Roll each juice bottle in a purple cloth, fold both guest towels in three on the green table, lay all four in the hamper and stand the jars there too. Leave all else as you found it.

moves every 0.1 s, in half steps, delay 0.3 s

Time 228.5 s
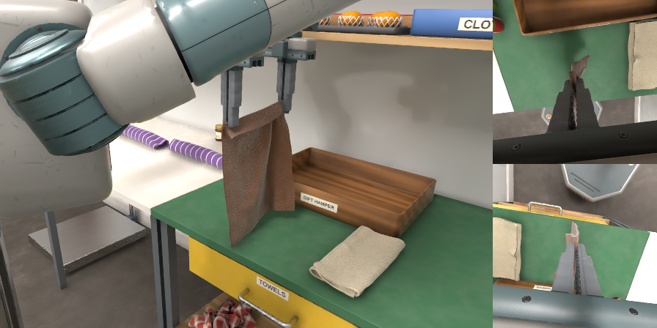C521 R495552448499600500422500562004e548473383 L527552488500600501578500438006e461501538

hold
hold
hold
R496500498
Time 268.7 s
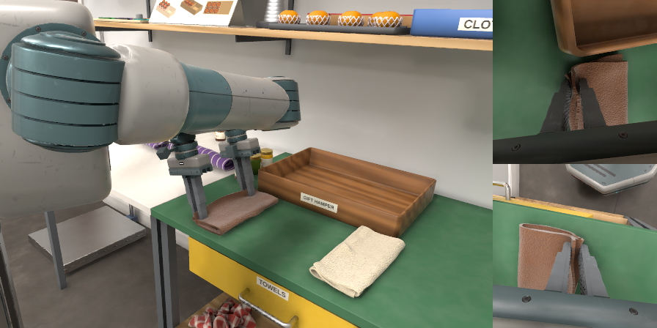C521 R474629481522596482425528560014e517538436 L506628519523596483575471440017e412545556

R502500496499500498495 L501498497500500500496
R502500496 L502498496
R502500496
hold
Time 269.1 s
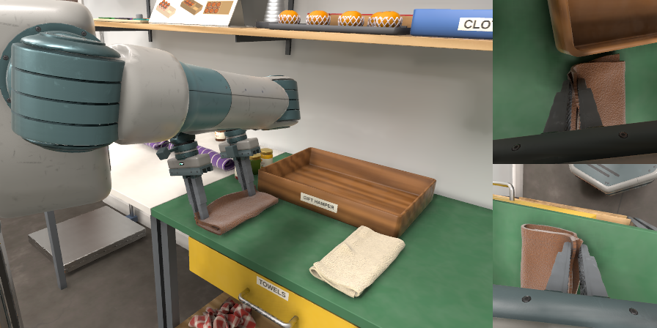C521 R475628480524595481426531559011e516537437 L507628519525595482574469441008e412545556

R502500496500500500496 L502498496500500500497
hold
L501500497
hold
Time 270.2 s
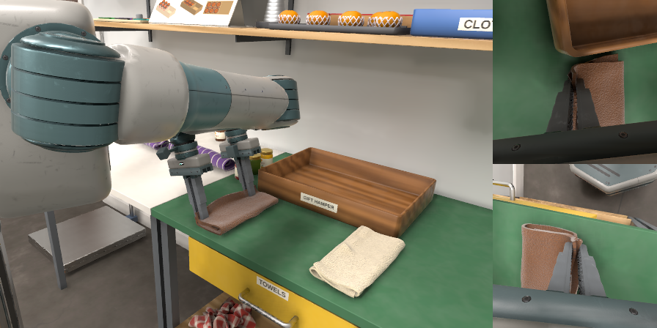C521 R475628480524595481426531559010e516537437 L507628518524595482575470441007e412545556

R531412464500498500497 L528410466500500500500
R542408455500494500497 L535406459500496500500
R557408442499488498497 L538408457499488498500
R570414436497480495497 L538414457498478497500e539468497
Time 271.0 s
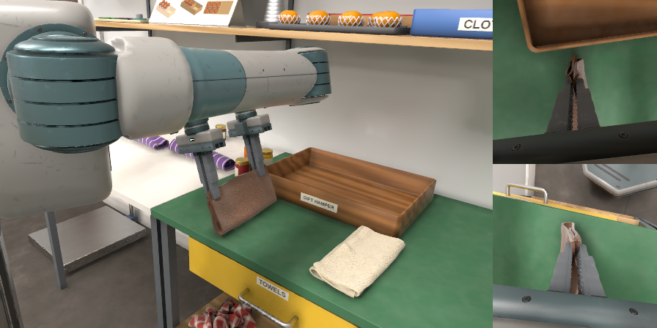C521 R487605469526595483422531555009e532519426 L516605510526595483578469446007e421536556

R568464454498462497500 L505466479498460497500
R572468453498460497500 L503468476498458497500
R574472452498458497500e549462426 L502468474499458496500
R573472455498456497500e549458419 L502470474501456497500
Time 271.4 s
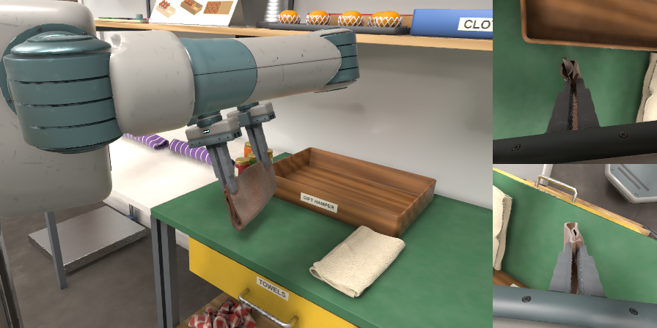C521 R496598462530594486415533540009e539513419 L517598507530594487585467460007e422535556

R573474458498456497500 L503472472501456497500
R575476461499458496500 L500476468501456497500
R576478463499458496500 L499478467501456497500
R575478464499458496497 L499478467501456497500
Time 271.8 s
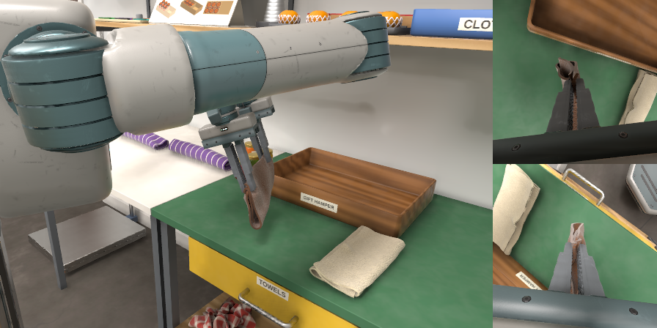C521 R510593454535594494408535516009e549505403 L518593503535594495592465484007e426534555

R571480466501458494497 L500480464499456496500
R569482470501458494500 L500484461499458496500
R569486473501458494500 L500486461501458494500
R568488476500460493500 L499486460501460494500
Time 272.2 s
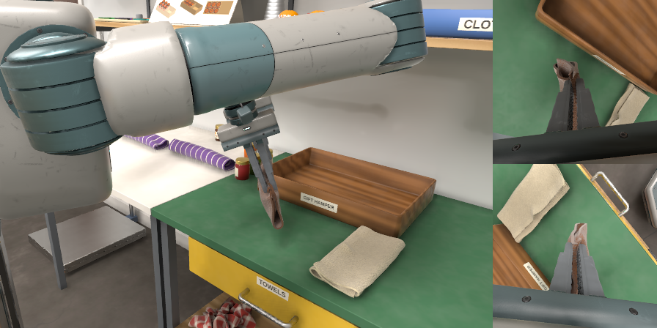C521 R520590449537593501407537496008e554502392 L518590499537593503593463504007e431534554

R565488478501462494500 L499488460502462496500
R560490481501464494500 L502490460502464496500
R555490482502466496500 L502492460502466496500
R552492484502468496500e510492423 L502492464502468496500
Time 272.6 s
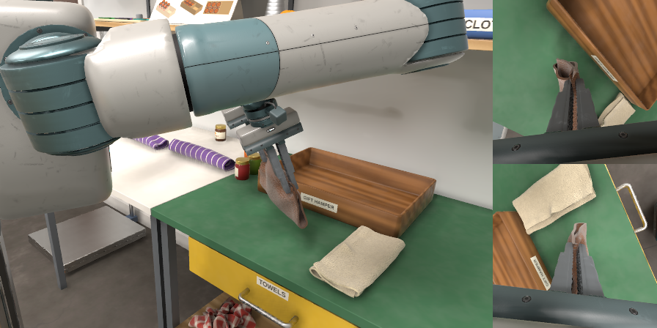C521 R533588445538592511412540473007e559499374 L518588492538592512588460527007e442535549

R538494489 L501494473
L499496484502486499500
R506496498502494499500 L498498494500494500500
hold
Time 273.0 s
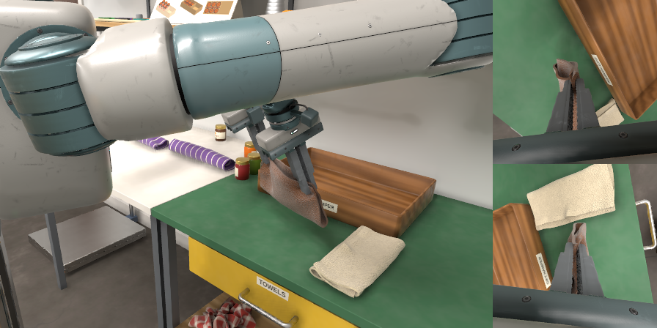C521 R541587442537591518419541459007e561499364 L519587487537591519581459541007e450536545

hold
hold
hold
hold
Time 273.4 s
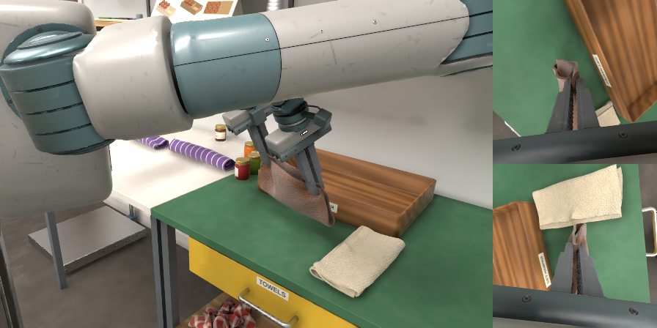C521 R544587442536591521421542455007e562498360 L519586485536591522579458545007e453536543

R497498499 L497498499
L496498501
hold
hold
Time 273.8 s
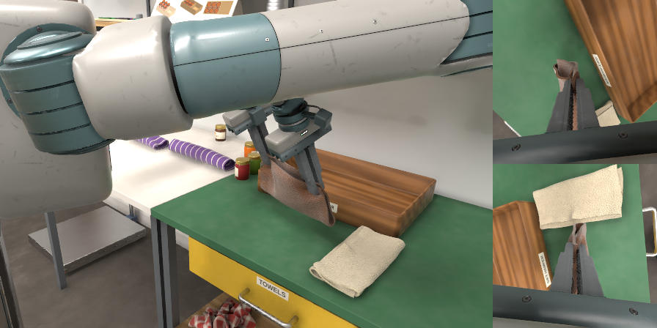C521 R544586442536591521421542455007e562498359 L519586485536591522579458545007e453536543

hold
hold
hold
hold
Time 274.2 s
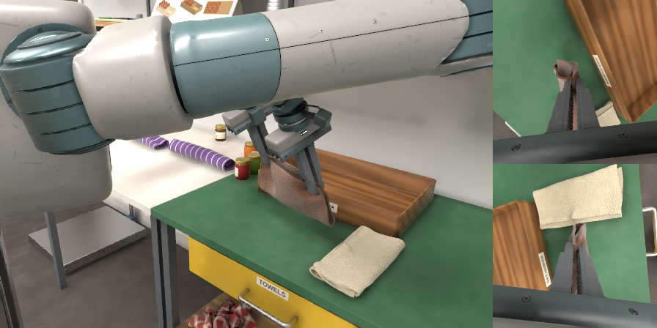C521 R544586442536591521421542455007e562498360 L519586485536591522579458545007e453536543

R497498499 B501498504
B505492516
B512484532
B519477547
B524471558
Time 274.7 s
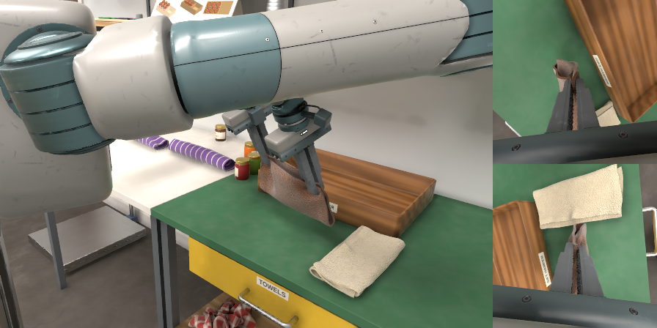C521 R544586442536591521421542455007e562498360 L519586485536591522579458545007e453536543

B526468564
B526468566
B525470563
B522474555
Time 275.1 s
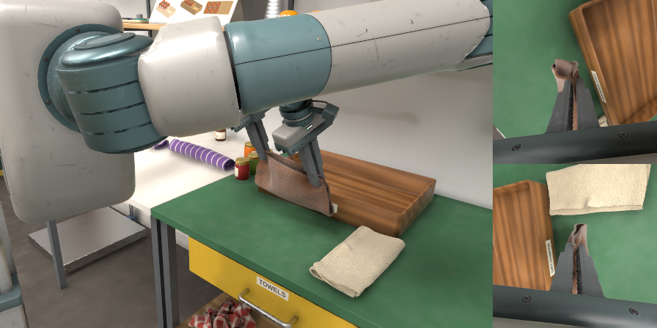C521 R547586455533591526428542445007e576498376 L517586495532591526572458555007e443536543

B516480542
B510487527
hold
hold
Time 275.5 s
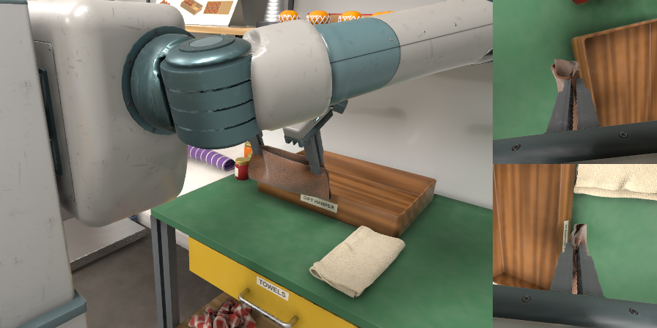C521 R550587476527591532441542431007e594498406 L512587508526591532559458569007e429536540

hold
hold
hold
hold
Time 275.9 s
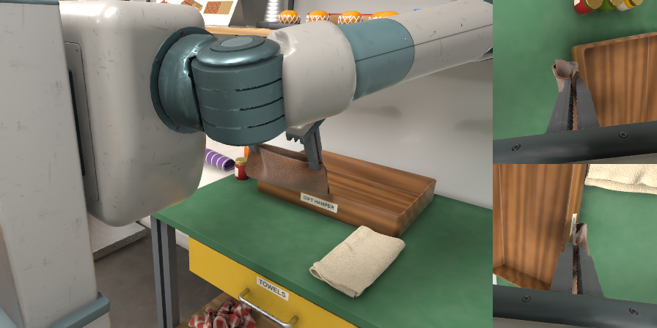C521 R549586479526591533443542430007e596498409 L510586510525591533557458571007e428536540

hold
hold
hold
R501498502 L501498502
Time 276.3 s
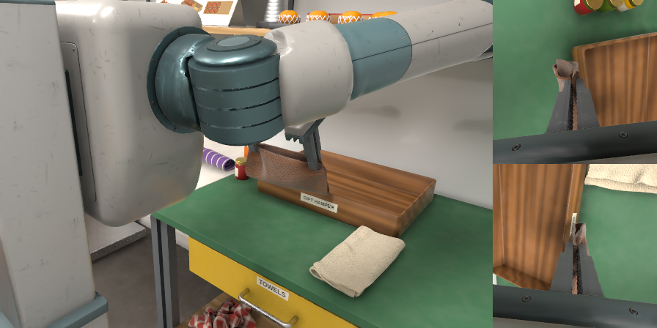C521 R549587479526591533443542429007e595498409 L510586510525591533557458571007e427536540

R518492519503498498500 L518492519502500496500
R536488538504498495500 L536488538504498495500
R550482553505498494500 L549482554507498493500
R556480561507498493500 L555480559507498493500
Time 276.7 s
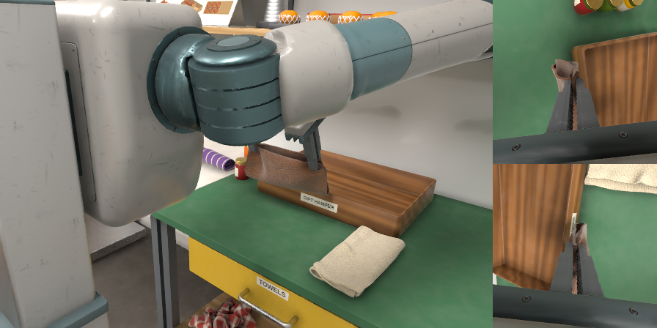C521 R549586479526591533443542430007e596498409 L510586510525591533557458571007e428536540

R563484571 L563484571507500493500
R570490581507500496500e495504511 L568490582507500493500
R574496590507500496500 L574494590505500494500
R576498594507500496500 L574498595505500494500
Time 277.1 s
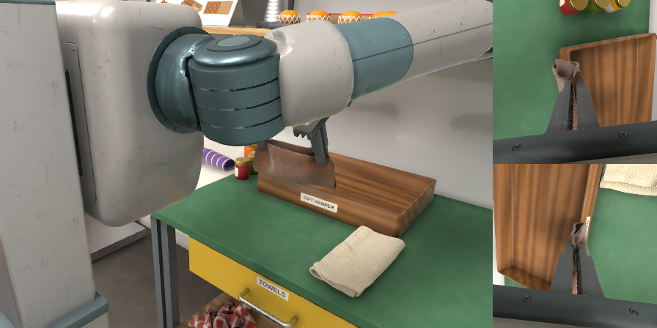C521 R557584488529589536445546430007e596498408 L518584519528589536555454570007e429534540

R577504595507500496500 L577504595
R577510595 L577510595504500495500
R577516595504498495500e482528541 L577514595504500495500
R579518594504498495500e478530546 L576518594
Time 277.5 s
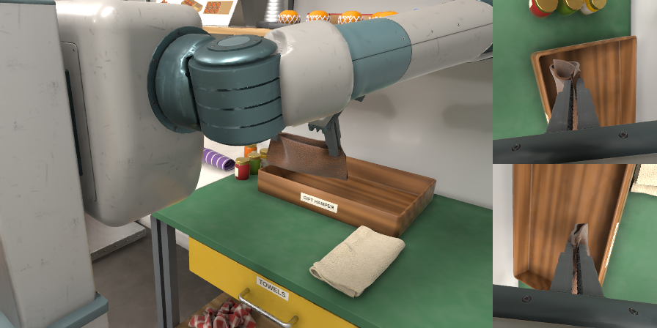C521 R569584502530588538445548432007e595499411 L530584534530587538555451568007e432534540

R577526595e474538551 L576526594504500495500
R576534594505500497500e473548552 L575534596505498497500
R576540594507500496500e467556561 L575540596507498496500
R572542589 L574540590
